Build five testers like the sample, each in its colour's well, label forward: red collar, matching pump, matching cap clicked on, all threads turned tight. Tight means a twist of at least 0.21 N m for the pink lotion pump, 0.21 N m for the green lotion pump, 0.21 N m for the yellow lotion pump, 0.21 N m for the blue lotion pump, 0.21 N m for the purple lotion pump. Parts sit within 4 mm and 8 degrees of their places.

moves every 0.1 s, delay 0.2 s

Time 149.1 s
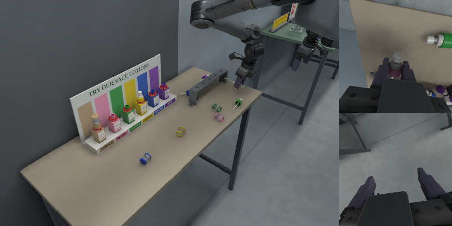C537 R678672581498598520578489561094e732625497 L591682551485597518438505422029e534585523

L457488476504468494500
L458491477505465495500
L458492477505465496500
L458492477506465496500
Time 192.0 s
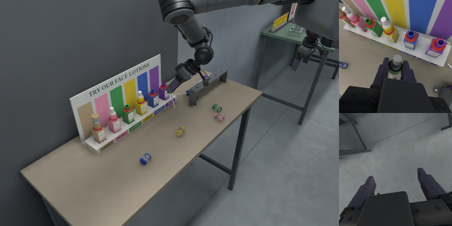C537 R678672581498598520578489561094e732625497 L501660502434575499534531589029e510558456

L486495495505494504500e503498488
L490496498504496503500e503498493
L492497498503497503500e501498495
L492497497503496503500e501500496
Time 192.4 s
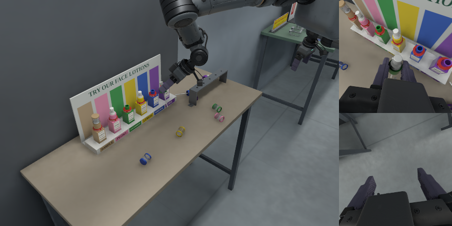C537 R678672581498598520578489561094e732625497 L495658500430571498523526594029e511558450

L491497497503496503500e500499495
L491497497503496502500e501498494
L491497497503496503500e501499494
L492497497503496503500e501500495
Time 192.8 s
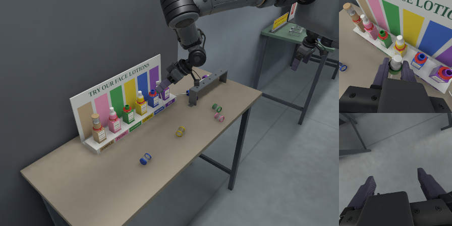C537 R678672581498598520578489561094e732625497 L491657498427568497517522596029e512557448

L492497497503497502500e502498495
L491497497503497503500e501498494
L486494495505495504500e501495497
L481493493507493506500e500488497
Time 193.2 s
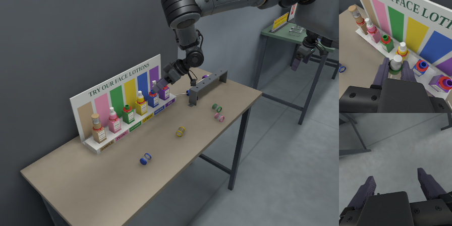C537 R678672581498598520578489561094e732625497 L487655497424565496511518598029e513557446

L477491493508493507500
L476491492507493507500
L471490490507493507500
L461486486507493508500e501482494
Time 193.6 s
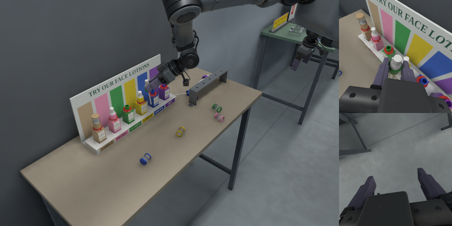C537 R678672581498598520578489561094e732625497 L477652494419558494499508600029e513552445

L458485485505494507500
L463488487503497505500
L475496490
L487503495
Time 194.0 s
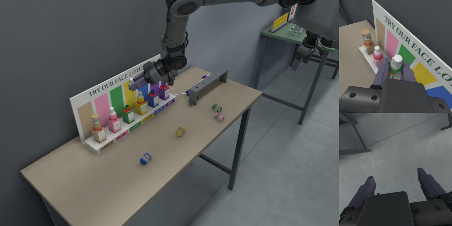C537 R678672581498598520578489561094e732625497 L460646488414550491490500599029e513545443

L495506498
hold
hold
hold
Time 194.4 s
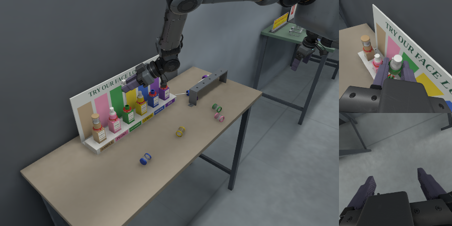C537 R678672581498598520578489561094e732625497 L457648486414550492490499599029e513545443

L500504500
L500509500
L501515500
L501521500
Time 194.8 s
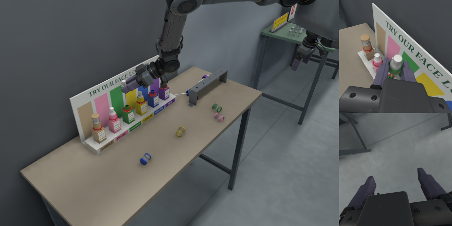C537 R678672581498598520578489561094e732625497 L457650486414550491490500599029e513547443

L500523500
L501522500
L501517500
L500511500
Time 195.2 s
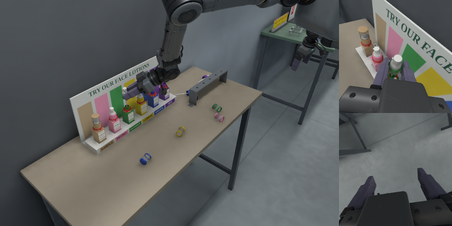C537 R678672581498598520578489561094e732625497 L457659486414550491490500599029e513555444

L500505500
hold
L500500501
hold
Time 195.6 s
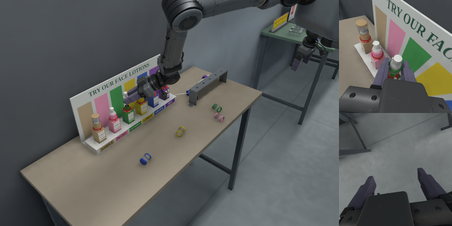C537 R678672581498598520578489561094e732625497 L457662487414550492490500599029e513558444

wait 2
L500504500
L500508500
L501510500
L500509500
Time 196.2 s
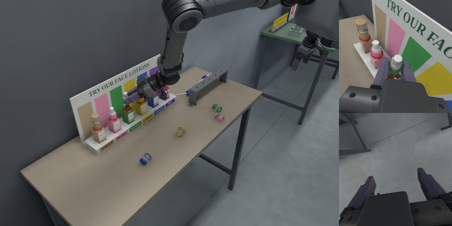C537 R678672581498598520578489561094e732625497 L457664487414550491490500599029e513559444

L500508500
L500505500
hold
hold
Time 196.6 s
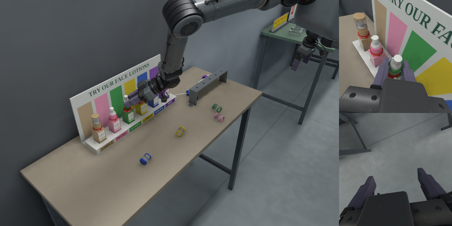C537 R678672581498598520578489561094e732625497 L457667487414550491490500599029e514563445

hold
L500503500
L501505500
hold
hold
